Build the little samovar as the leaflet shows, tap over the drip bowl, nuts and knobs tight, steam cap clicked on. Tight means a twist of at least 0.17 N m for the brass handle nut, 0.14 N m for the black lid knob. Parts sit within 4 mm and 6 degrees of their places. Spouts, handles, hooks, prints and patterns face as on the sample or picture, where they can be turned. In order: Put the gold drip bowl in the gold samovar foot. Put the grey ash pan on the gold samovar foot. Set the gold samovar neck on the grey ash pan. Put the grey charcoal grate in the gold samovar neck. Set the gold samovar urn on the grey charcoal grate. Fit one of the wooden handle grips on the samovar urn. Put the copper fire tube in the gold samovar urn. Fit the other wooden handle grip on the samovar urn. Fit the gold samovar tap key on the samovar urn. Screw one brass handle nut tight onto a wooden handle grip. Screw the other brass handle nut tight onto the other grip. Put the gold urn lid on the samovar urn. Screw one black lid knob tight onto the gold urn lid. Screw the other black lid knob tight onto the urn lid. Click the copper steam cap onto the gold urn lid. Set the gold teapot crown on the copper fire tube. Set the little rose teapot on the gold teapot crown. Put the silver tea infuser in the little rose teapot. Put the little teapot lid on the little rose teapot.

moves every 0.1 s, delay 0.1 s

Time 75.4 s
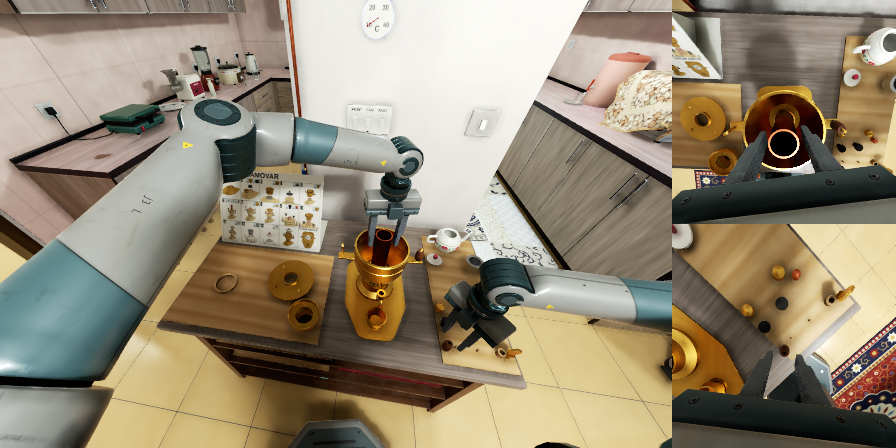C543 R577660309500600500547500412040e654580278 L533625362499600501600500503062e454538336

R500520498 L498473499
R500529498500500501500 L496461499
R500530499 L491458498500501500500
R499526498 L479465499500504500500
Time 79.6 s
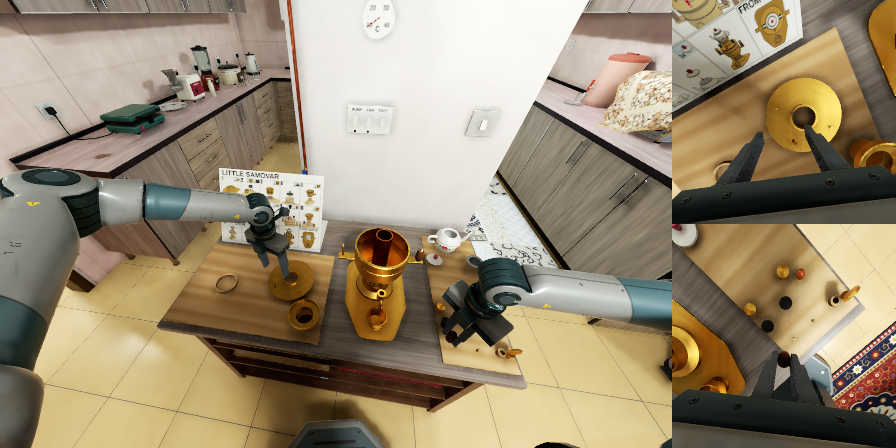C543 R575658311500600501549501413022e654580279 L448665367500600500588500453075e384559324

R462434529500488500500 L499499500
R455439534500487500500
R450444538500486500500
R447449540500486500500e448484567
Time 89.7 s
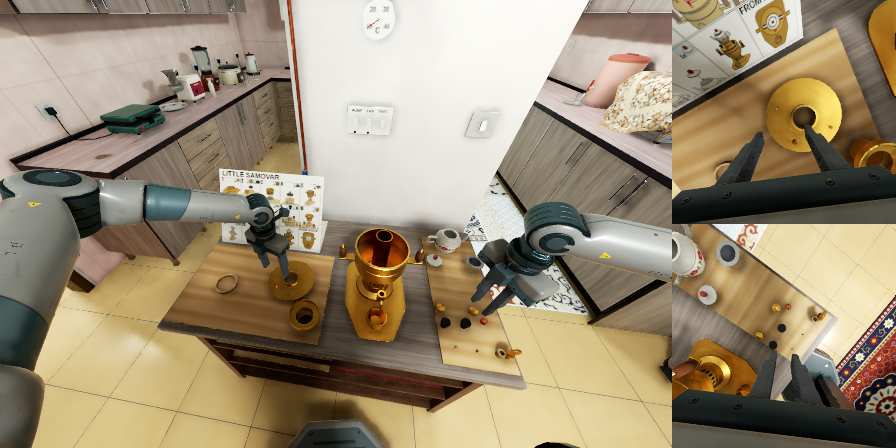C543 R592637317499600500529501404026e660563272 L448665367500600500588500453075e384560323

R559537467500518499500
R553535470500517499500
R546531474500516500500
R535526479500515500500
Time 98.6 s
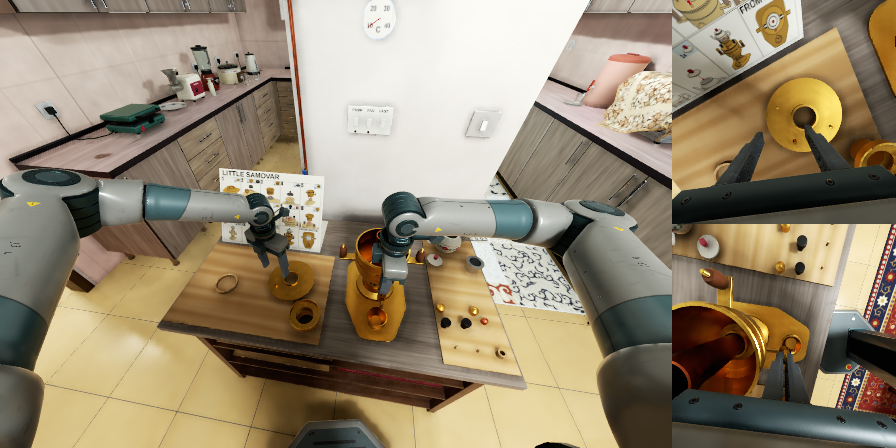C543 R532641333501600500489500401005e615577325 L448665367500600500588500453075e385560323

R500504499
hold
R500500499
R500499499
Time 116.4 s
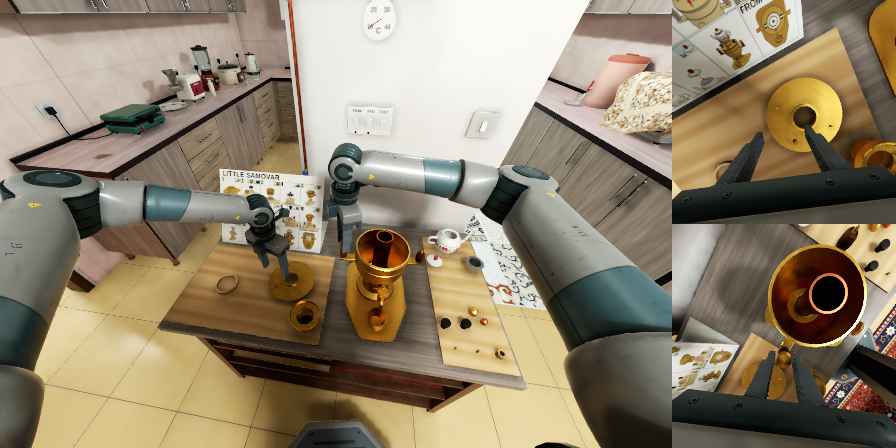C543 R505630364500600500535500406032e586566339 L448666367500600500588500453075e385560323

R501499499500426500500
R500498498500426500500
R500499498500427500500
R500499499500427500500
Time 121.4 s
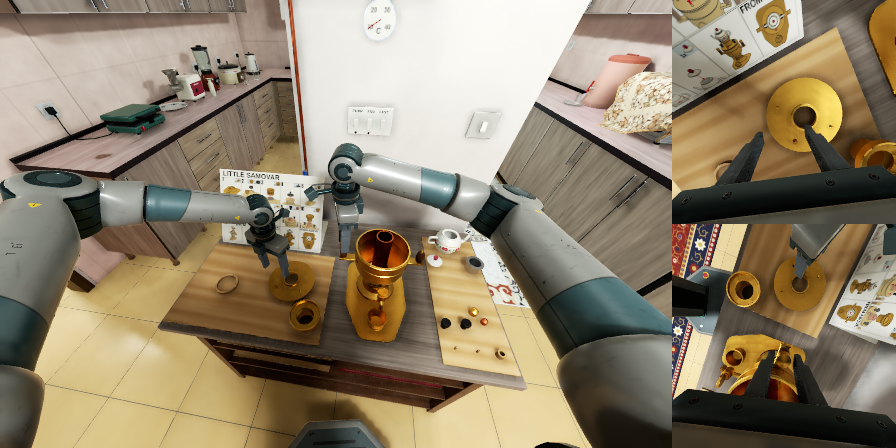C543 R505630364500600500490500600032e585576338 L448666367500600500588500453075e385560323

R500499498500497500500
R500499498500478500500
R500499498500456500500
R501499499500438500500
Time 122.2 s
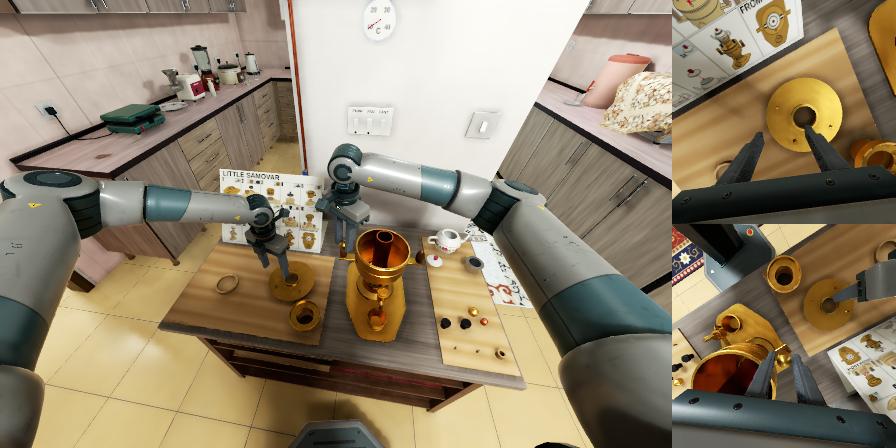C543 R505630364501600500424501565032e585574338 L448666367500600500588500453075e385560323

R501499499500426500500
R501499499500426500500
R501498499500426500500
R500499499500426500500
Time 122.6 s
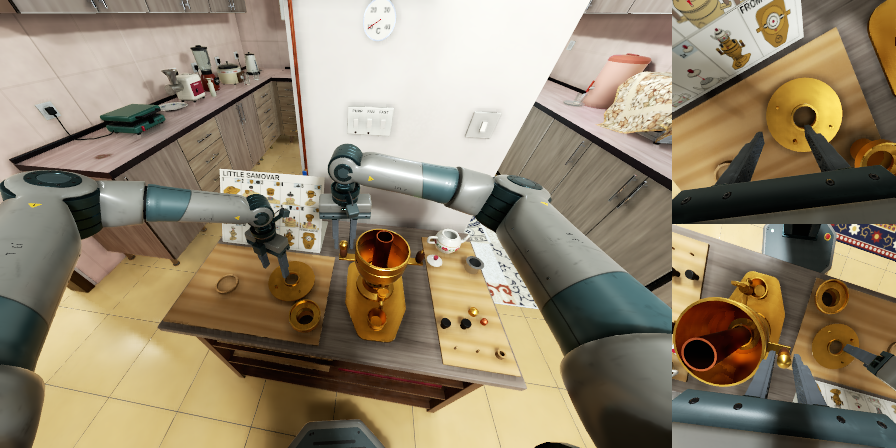C543 R505630364500600500401500490032e586571339 L448666367500600500588500453075e385560323

R500499499500426500500
R500499499500427500500
R500499499500427500500
R501499499500426500500
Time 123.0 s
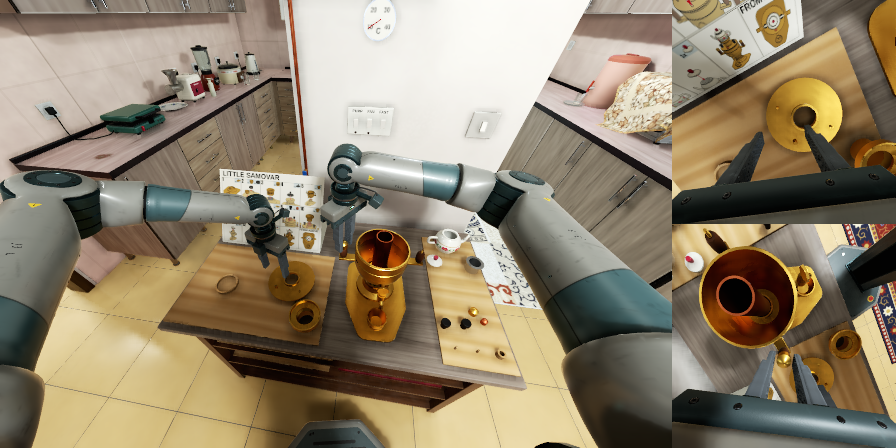C543 R505630364501600500439501421032e586569339 L448666367500600500588500453075e385560323

R501499498500426500500
R501499499499426500500
R500499499499426500500
R500499499500426500500
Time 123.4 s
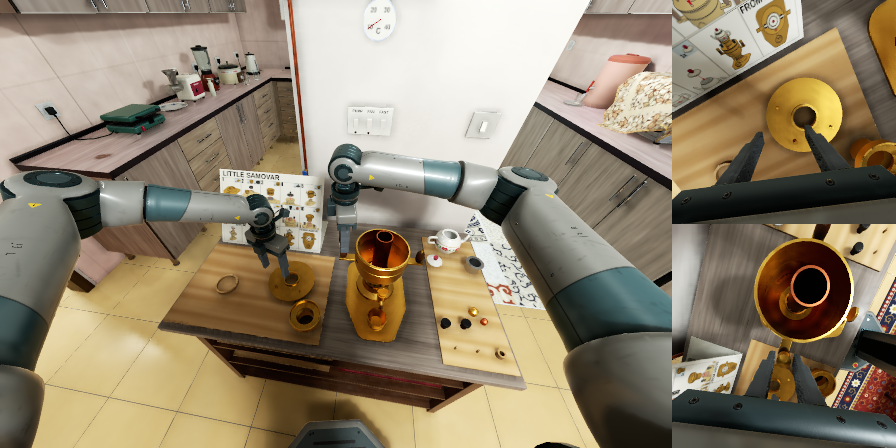C543 R505630364500600500515500401032e586567339 L448666367500600500588500453075e385560323

R500499499500426500500
R501499498500426500500
R501499499500426500500
R501499499500427500500
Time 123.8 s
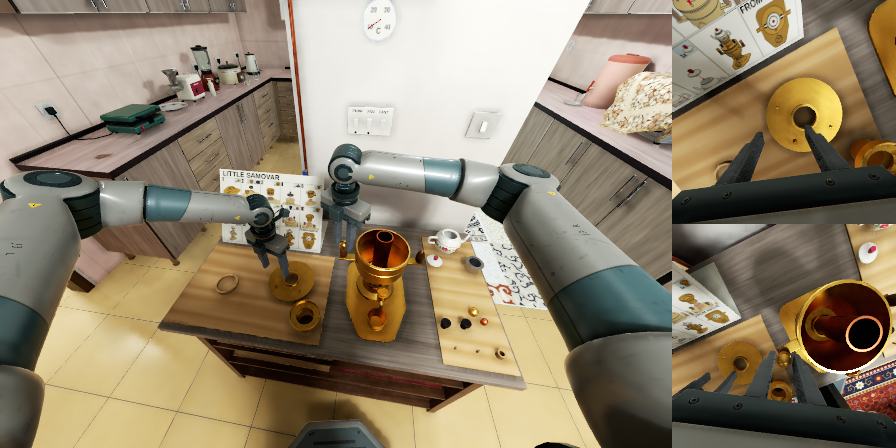C543 R505630364500600500582500443032e587565339 L448666367500600500588500453075e385560323

R500499499500427500500
R500499499500426500500
R500499498500426500500
R501499499500426500500
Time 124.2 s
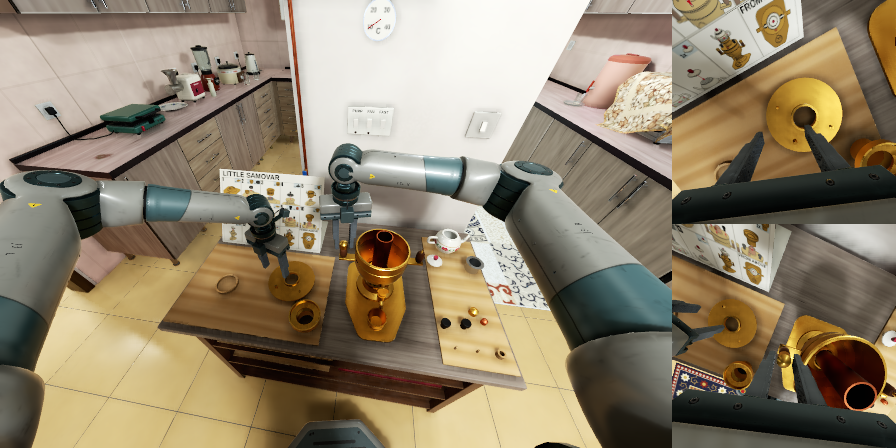C543 R505630364500600500598500521032e587564339 L448666367500600500588500453075e385560323

R501499499500430500500
R501499499500449500500
R501499499500471500500
hold
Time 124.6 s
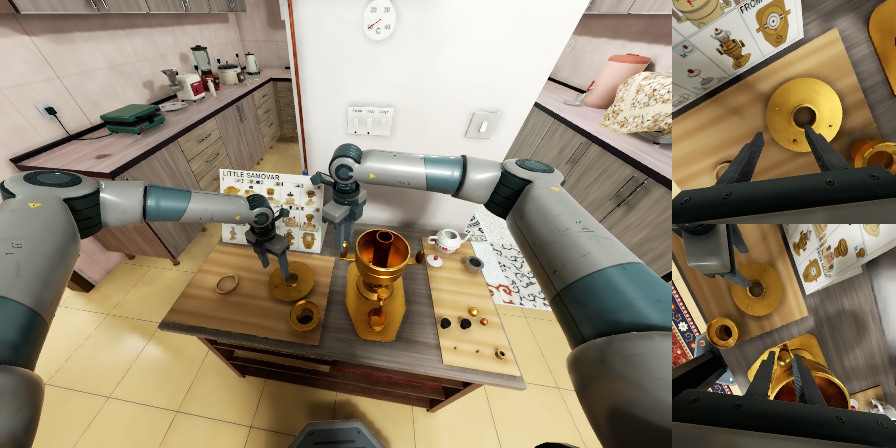C543 R505630364500600500557500582032e587563339 L448666367500600500588500453075e385560323

R500499499500496500468
hold
hold
hold
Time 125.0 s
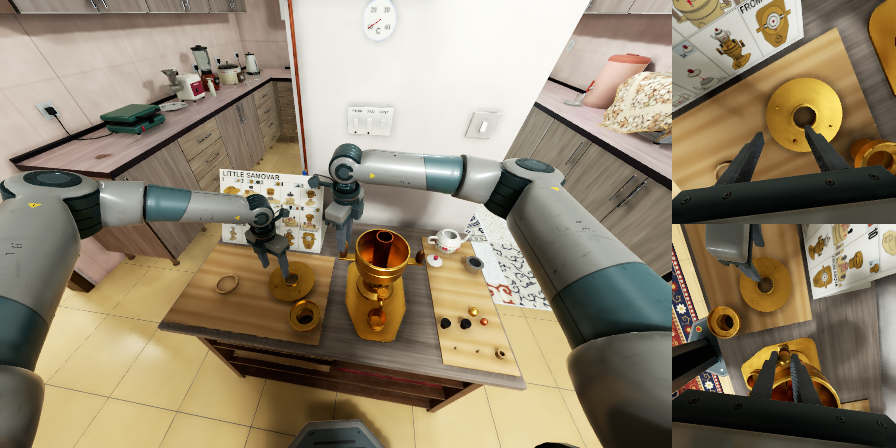C543 R505630364500600500548500588024e587563339 L448666367500600500588500453075e385560323

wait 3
R500499499501523500500e497497501
R500499499501545500500
R500499499500564500500
R500499499500570500500
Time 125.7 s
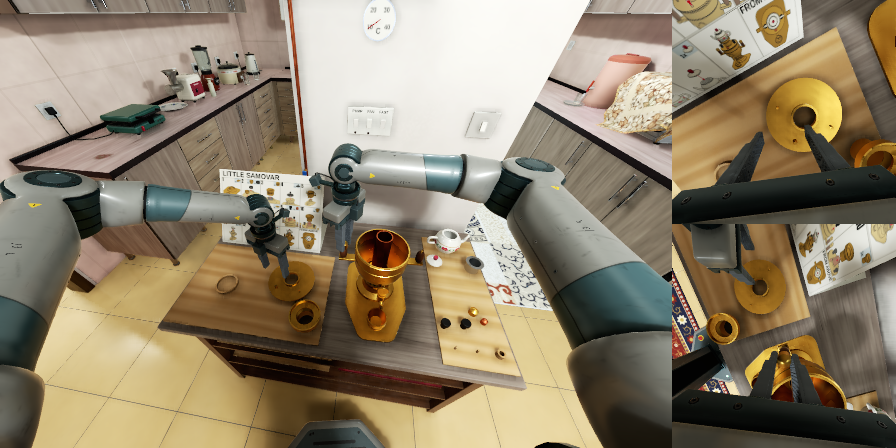C543 R505630364500600500563500577024e587563339 L448666367500600500588500453075e385560323

R500499499500573500500
R500499499500574500500
R501499499500574500500
R501499499500574500500
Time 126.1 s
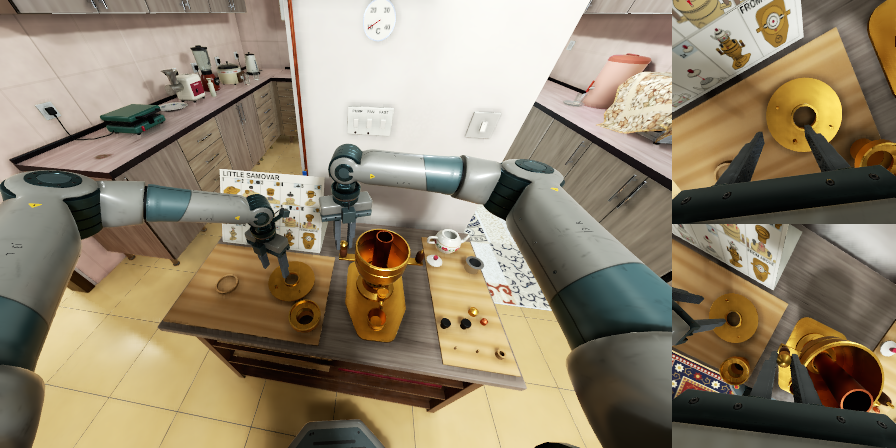C543 R505630364500600500600500510024e587564339 L448666367500600500588500453075e385560323

R501499499500574500500
R501499499500574500500
R501499499500574500500
R501499499500574500500
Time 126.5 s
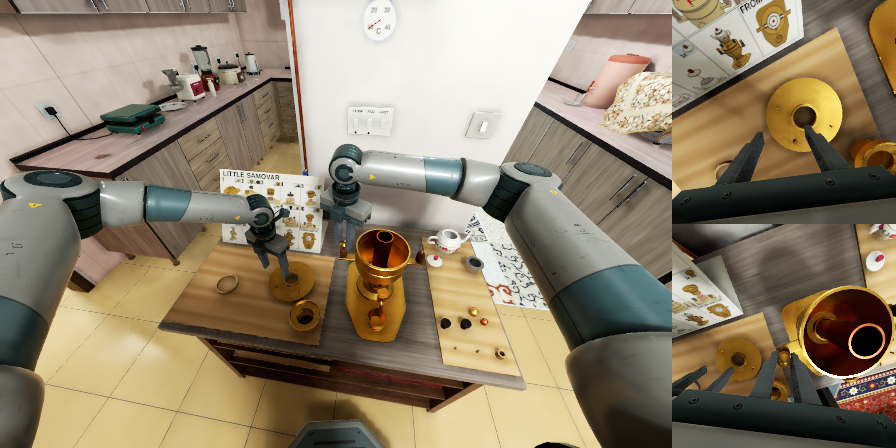C543 R505630364500600500576500434024e587565339 L448666367500600500588500453075e385560323

R501499499500574500500
R501499499500574500500
R501499498500574500500
R501499498500574500500
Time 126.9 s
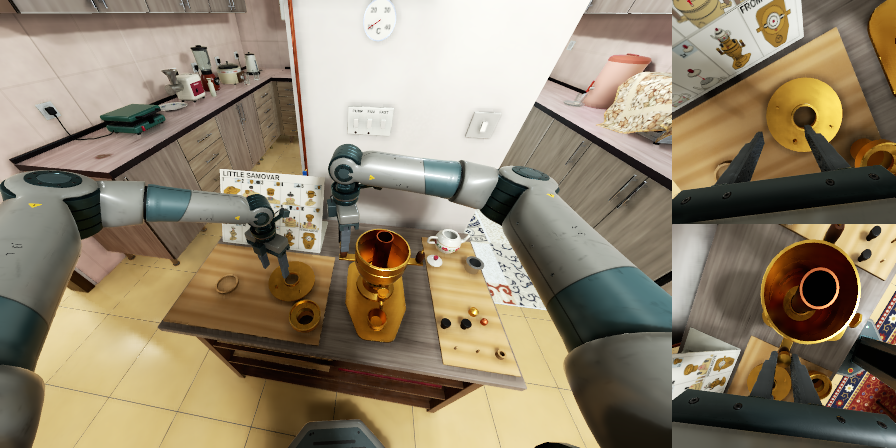C543 R505630364500600500504500400024e587567339 L448666367500600500588500453075e385560323

R501499498500574500500
R501499498500574500500
R501499498500574500500
R501499498500574500500
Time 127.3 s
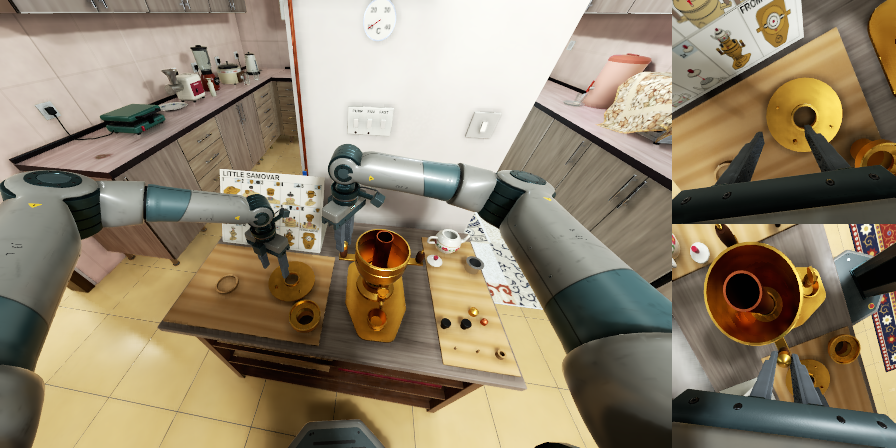C543 R505630364500600500430500428024e586569339 L448666367500600500588500453075e385560323

R501499499500574500500e498505500
R501499499500574500500
R501499499500574500500
R501499499500574500500
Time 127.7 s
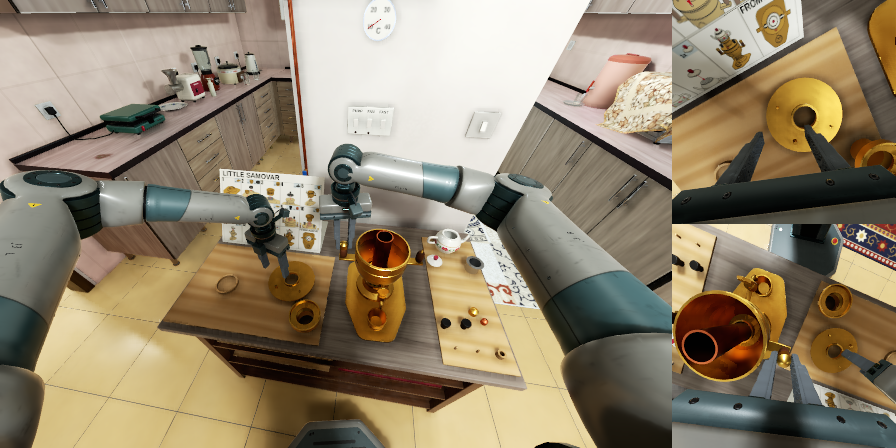C543 R505630364500600500400500501024e586571339 L448666367500600500588500453075e385560323

R501499499500574500500
R501499499500574500500
R500499499501574500500
R500499499501570500500
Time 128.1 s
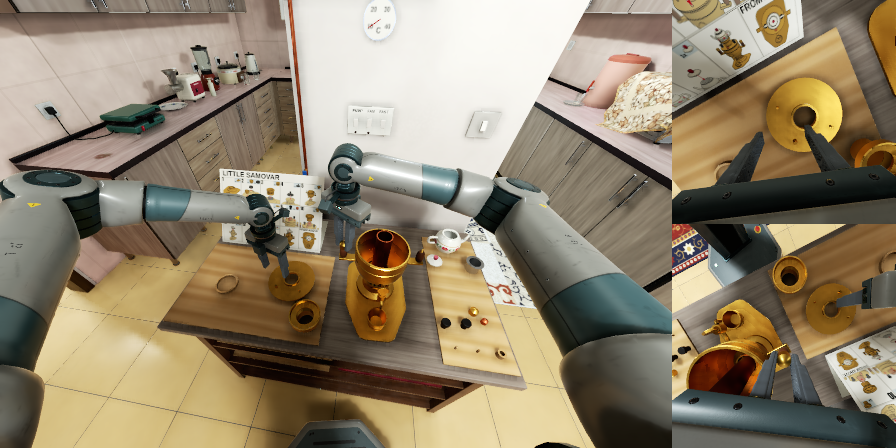C543 R505630364500600500432500574024e586573338 L448666367500600500588500453075e385560323

R500499499501551500500
R500499499500529500510
R500499499500512500508
R501499499500500500500
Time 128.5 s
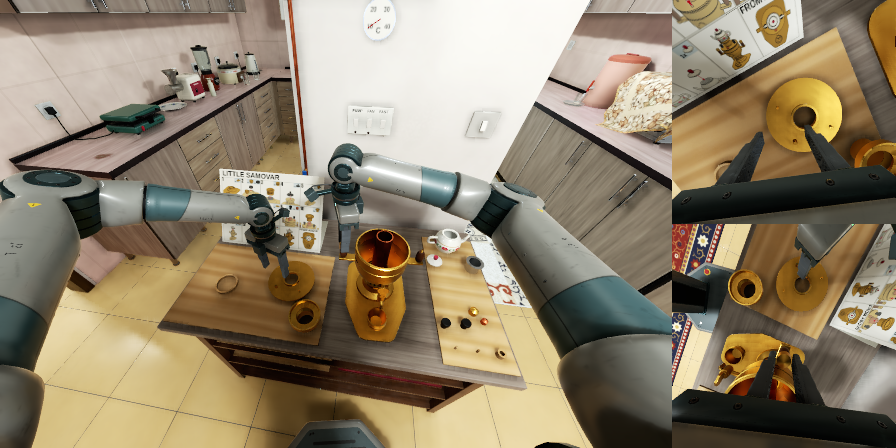C543 R505630364500600500488500599034e585575338 L448666367500600500588500453075e385560323

R501499499501478500500
R501499499501456500500
R501499499500438500500
R501499499500430500500
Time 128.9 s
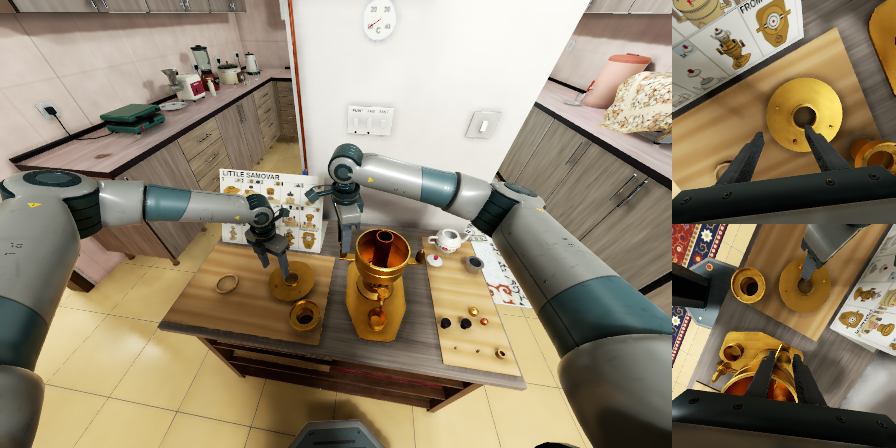C543 R505630364500600500473500596032e585575338 L448666367500600500588500453075e385560323

R500499499500428500500
R500499499500427500500
R500499498500426500500
R501499498500426500500
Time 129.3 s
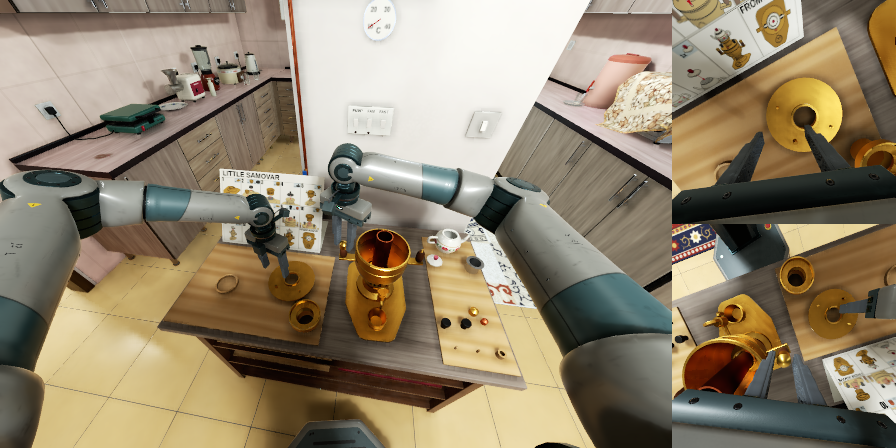C543 R505630364500600500413500549032e586572339 L448666367500600500588500453075e385560323

R501499499500426500500
R501499499500426500500
R501499499500426500500
R500499499500426500500
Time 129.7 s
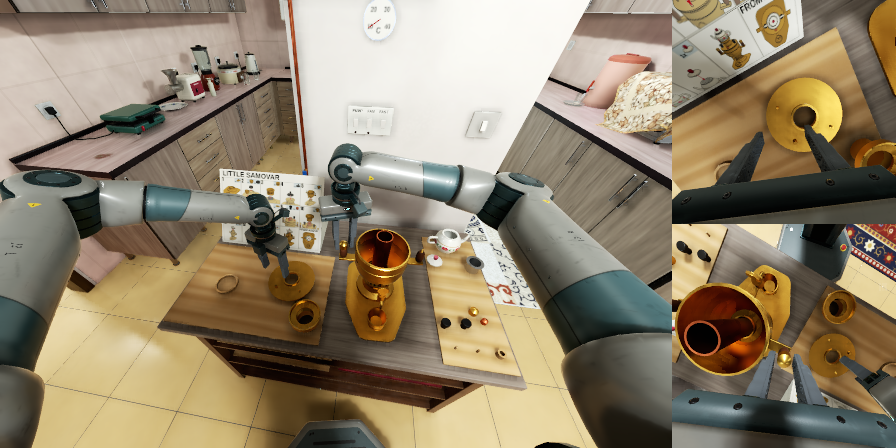C543 R505630364500600500404500471032e586570339 L448666367500600500588500453075e385560323

R500499499500426500500
R500499499500426500500
R501499498500427500500
R501499499500427500500
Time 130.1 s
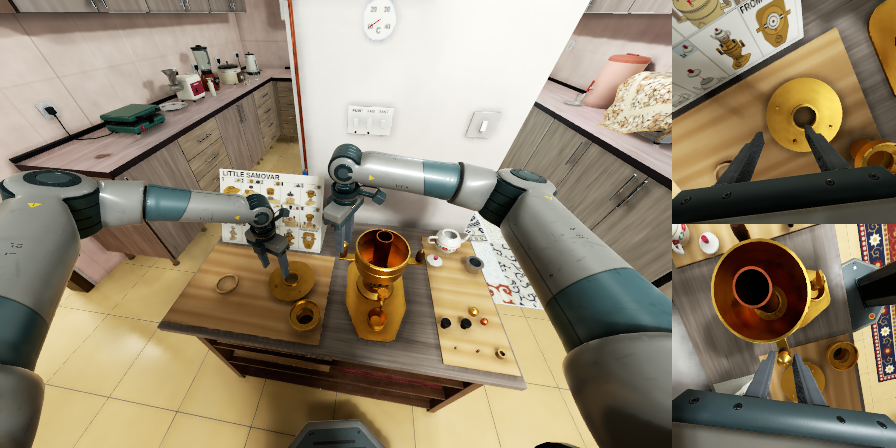C543 R505630364500600500456501410032e586568339 L448666367500600500588500453075e385560323

R501499499500426500500
R500499499500426500500
R500499499500426500500
R500499499500426500500
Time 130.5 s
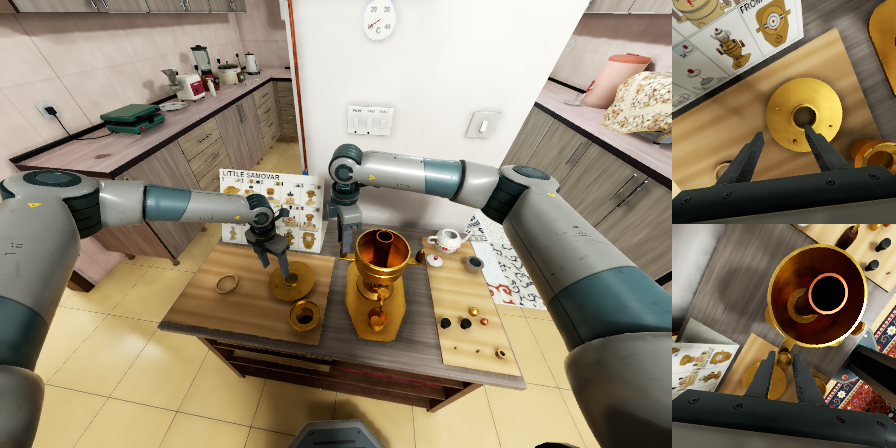C543 R505630364500600501535501406032e587566339 L448666367500600500588500453075e385560323

R501499499500426499500
R501499499500426499500
R500499498500426500500
R500499498499427500500
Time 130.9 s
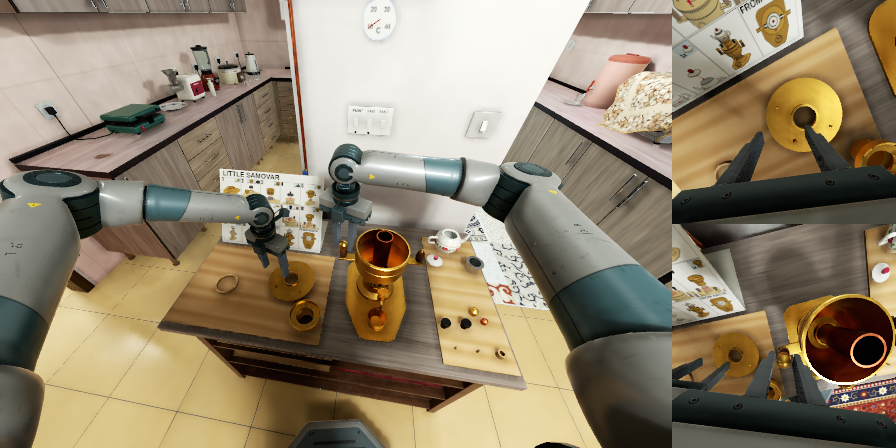C543 R505630364500600501592500461032e587565339 L448666367500600500588500453075e385560323

R500499498500427500500
R501499499500426500500
R501499499500426500500
R501499499500430500500
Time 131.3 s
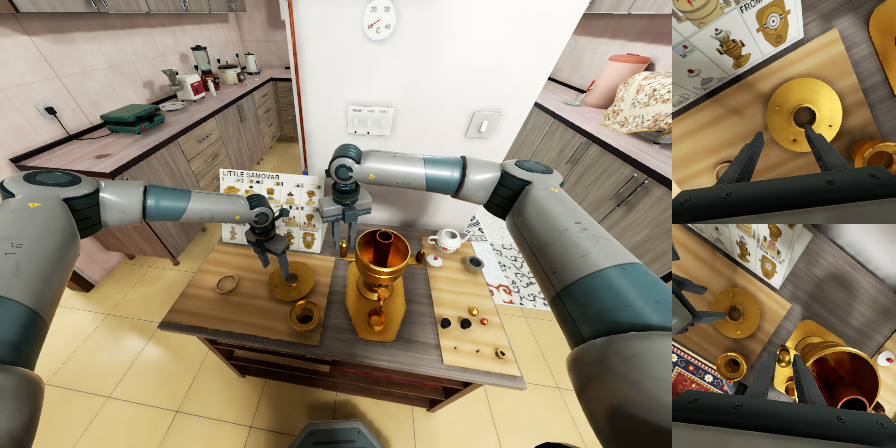C543 R505630364500600500592500539032e587564339 L448666367500600500588500453075e385560323

R501499499500449500500
hold
R500499499500488500500
R500499499500496500468
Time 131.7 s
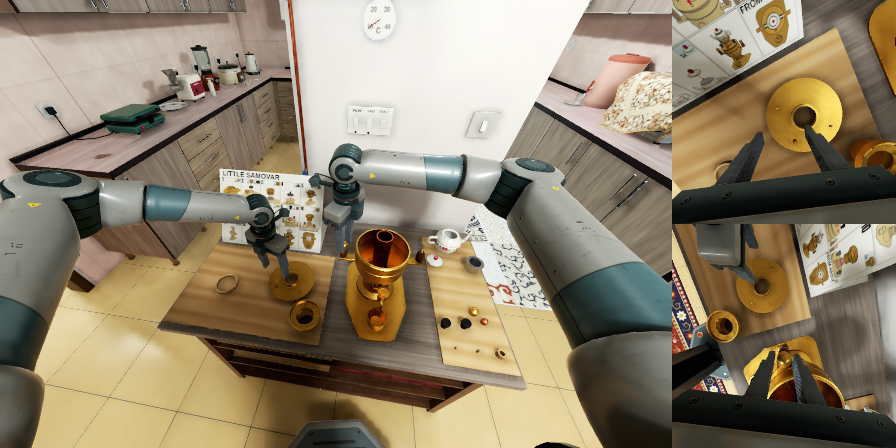C543 R505630364500600500552500586032e587563339 L448666367500600500588500453075e385560323

hold
hold
hold
hold
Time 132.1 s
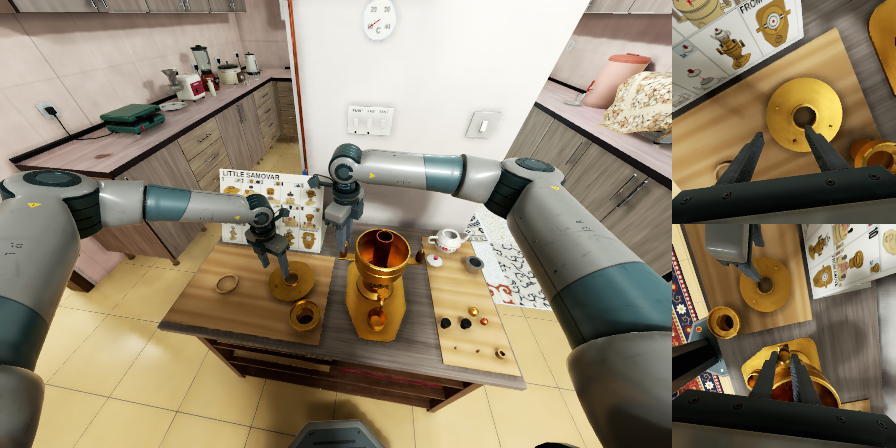C543 R505630364500600500548500587024e587563339 L448666367500600500588500453075e385560323

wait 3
R501499499501523500500e497498501
R501499499501545500500
R501499499501563500500
R501499499501570500500
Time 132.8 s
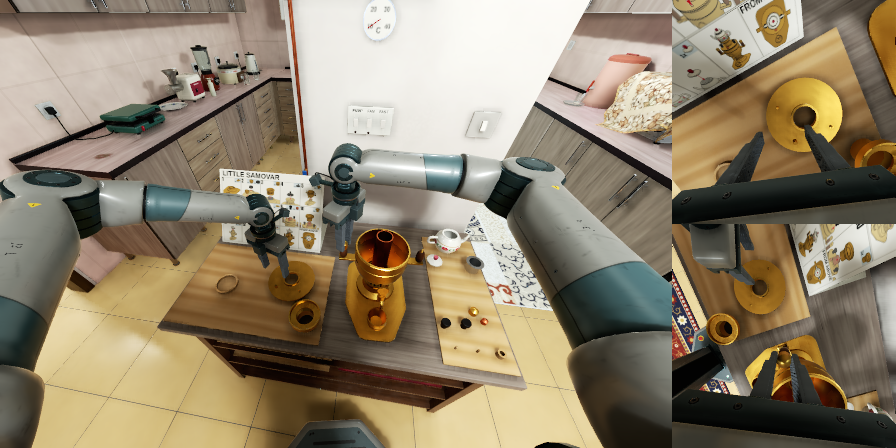C543 R505630364500600500564500577024e587562339 L448666367500600500588500453075e385560323

R501499499500573500500
R501499499500574500500
R501499499500574500500
R501499499500574500500
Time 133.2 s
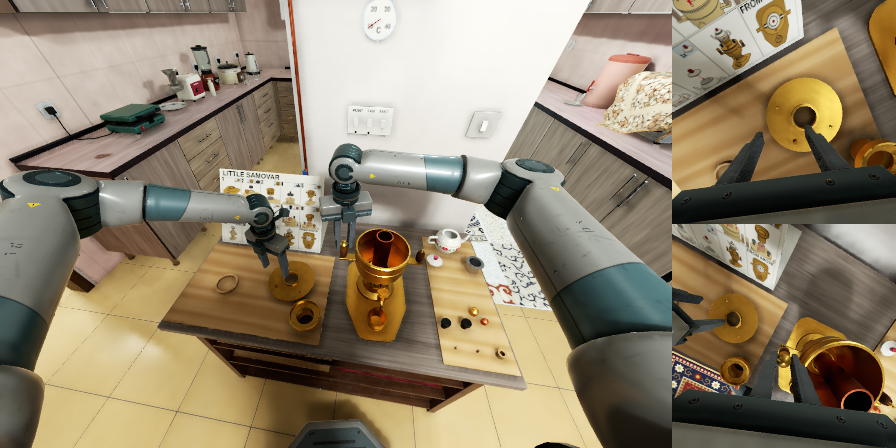C543 R505630364500600500600500510024e587563339 L448666367500600500588500453075e385560323

R501499499500574500500
R501499499500574500500
R501499499500574500500
R501499499500574500500
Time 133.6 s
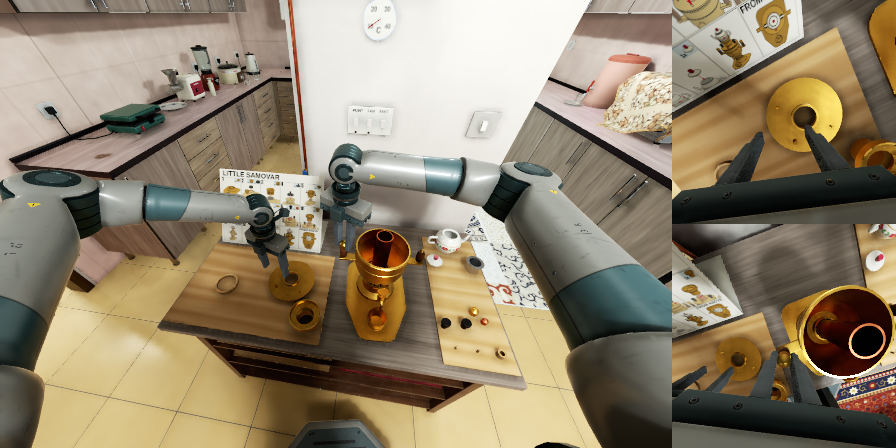C543 R505630364500600500575500434024e587565339 L448666367500600500588500453075e385560323

R501499499500574500500
R501499499500574500500
R501499499500573500500
R501499499500573500500
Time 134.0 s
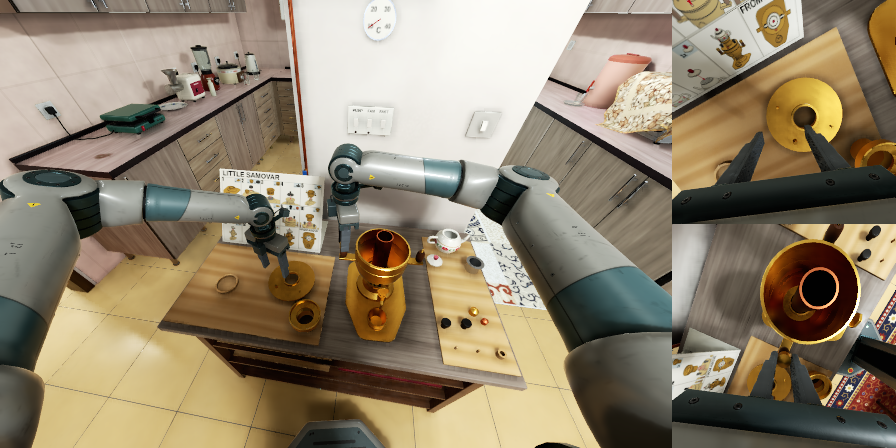C543 R505630364500600500504500400024e587567339 L448666367500600500588500453075e385560323

R501499499500574500500
R501499499500574500500e498504500
R501499499500574500500
R501499498500574500500
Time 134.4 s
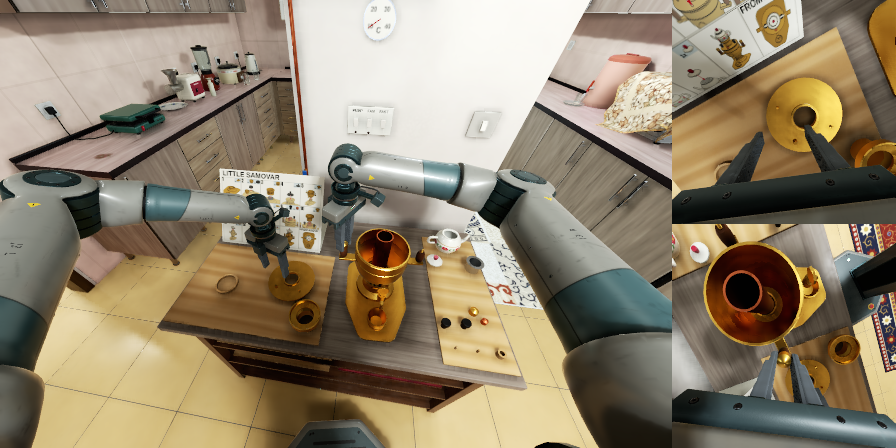C543 R505630364500600500430500428024e586569339 L448666367500600500588500453075e385560323

R501499498500574500500
R501499498500574500500
R501499498500574500500
R501499498500574500500
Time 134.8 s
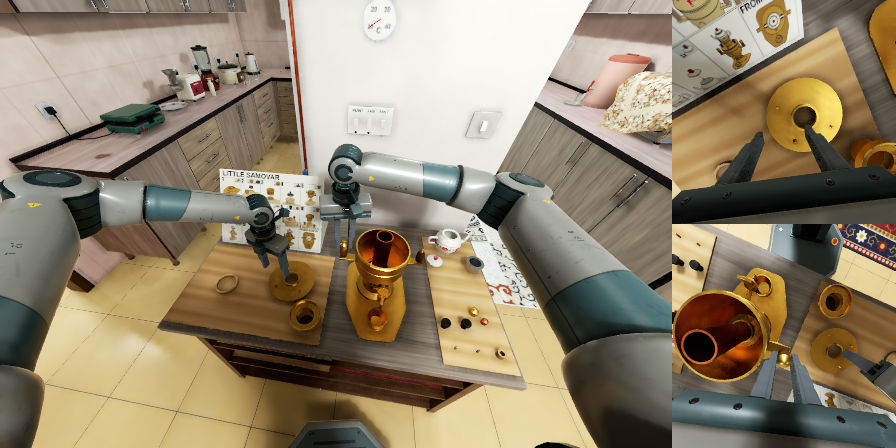C543 R505630364500600500400500501024e586571339 L448666367500600500588500453075e385560323

R501499499500574500500
R501499499500574500500
R501499499500574500500
R501499499500570500500
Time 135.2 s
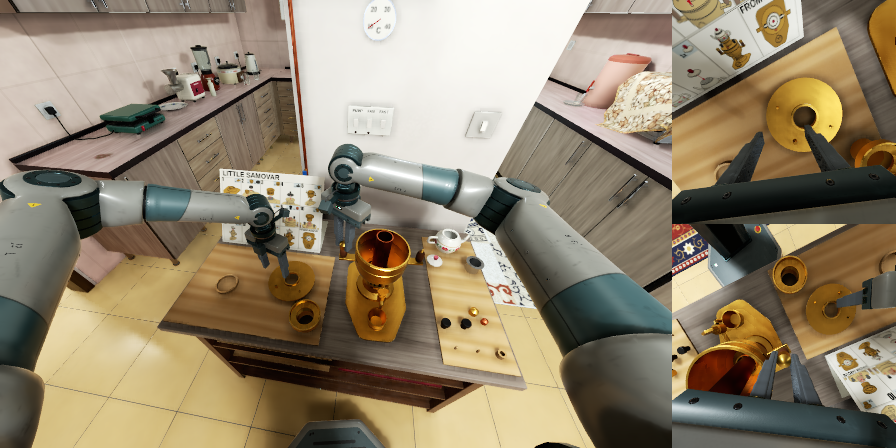C543 R505630364500600500432500573024e586573338 L448666367500600500588500453075e385560323

R501499499500551500500
R501499499500529500510
R501499499500512500508
hold
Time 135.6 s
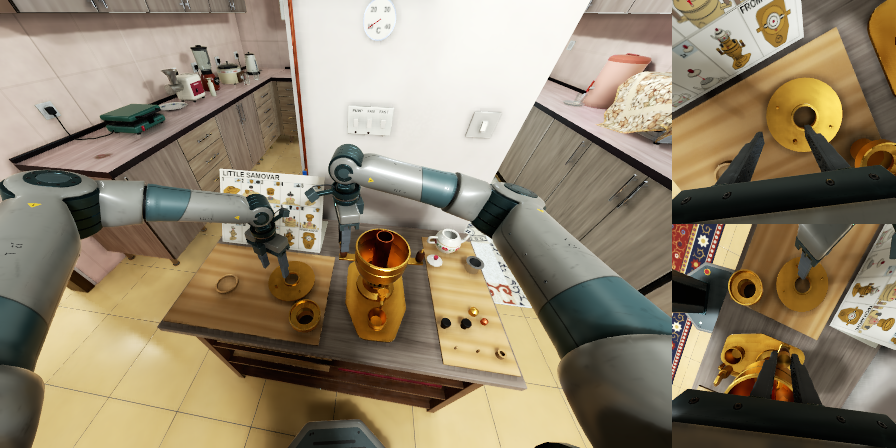C543 R505630364500600500488500599032e585576338 L448666367500600500588500453075e385560323

R500499499
R500499499500496500500
R500499499500477500500
R500499499501456500500
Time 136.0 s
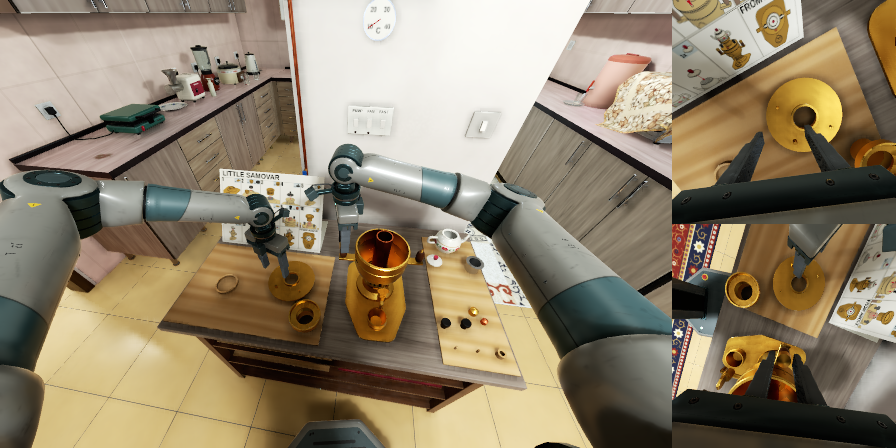C543 R505630364500600500490500600032e585576338 L448666367500600500588500453075e385560323

R501499499501439500500
R501499499500430500500
R501499499500427500500
R500499498500426500500
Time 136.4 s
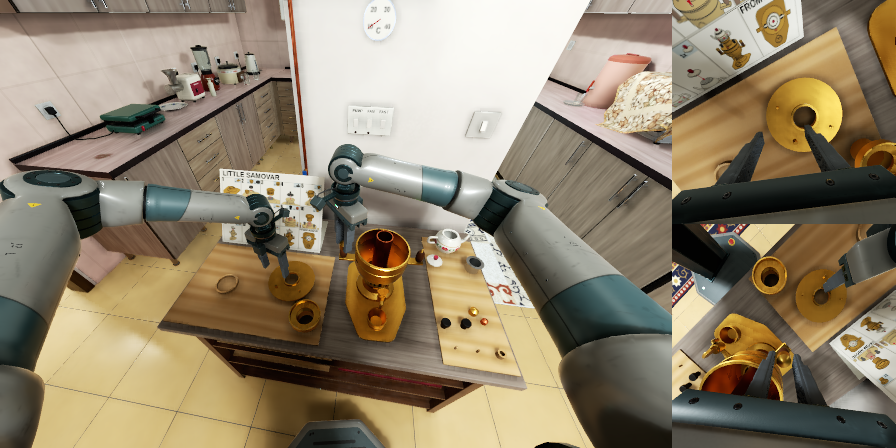C543 R505631364500600500439500579032e586574338 L448666367500600500588500453075e385560323

R500499498500427500500
R500499498500427500500
R501498499500426500500
R501499499500426500500
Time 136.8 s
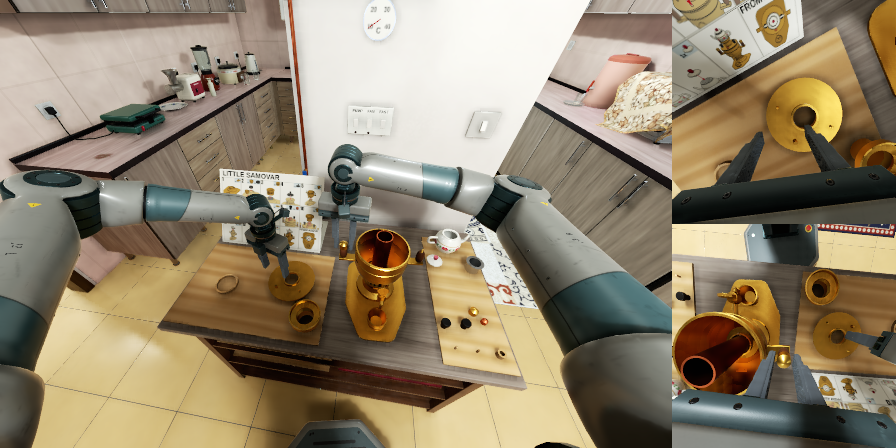C543 R505631364500600500401500511032e586571339 L448666367500600500588500453075e385560323

R501499499500426500500
R500499499500426500500
R500499499500426500500
R500499499500426500500
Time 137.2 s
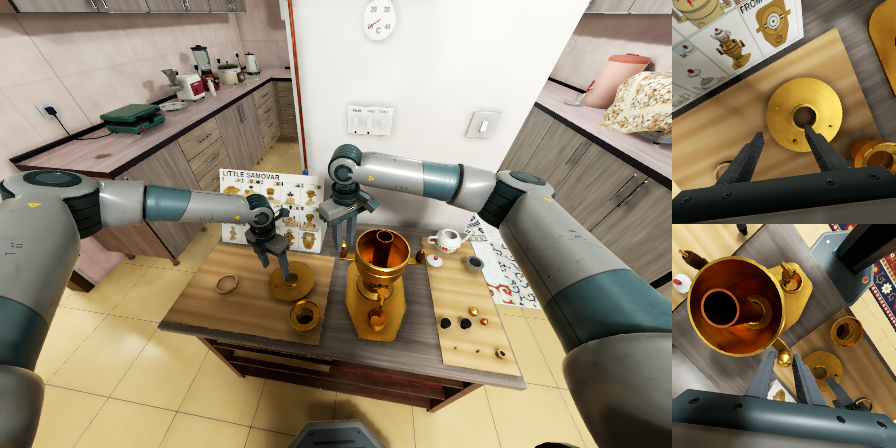C543 R505630364500600500424500435032e586569339 L448666367500600500588500453075e385560323

R501499499500426500500
R501499499500426500500
R501499499500426500500
R500499499500427500500
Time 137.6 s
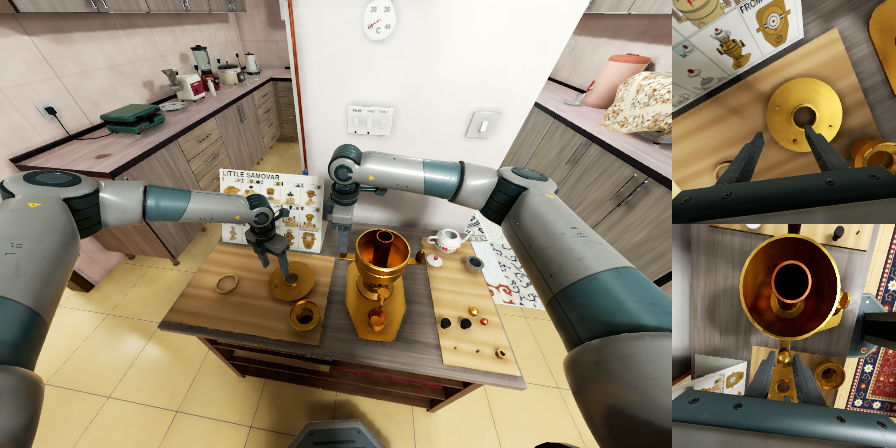C543 R505630364500600500495500400032e587567339 L448666367500600500588500453075e385560323

R500499499500427500500
R500499499500426500500
R501499499500426500500
R501499498500426500500
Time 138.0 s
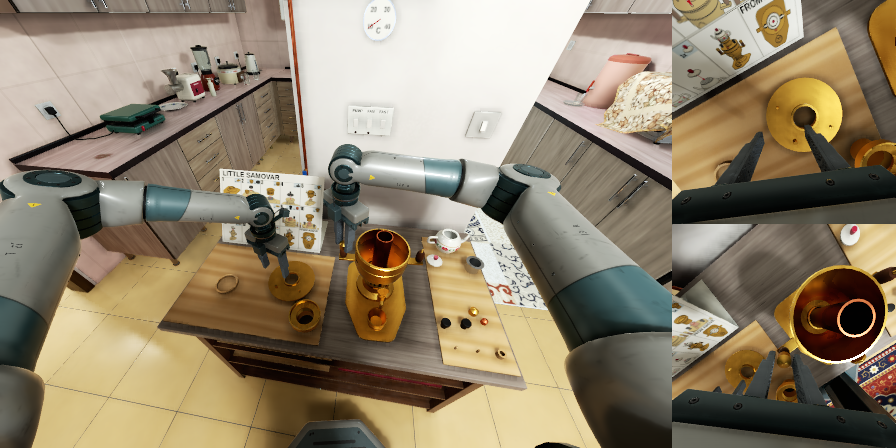C543 R505630364500600501569500428032e587566339 L448666367500600500588500453075e385560323

R501499498500426499500
R500499498500426499500
R500499499500426499500
R500499499500426500500
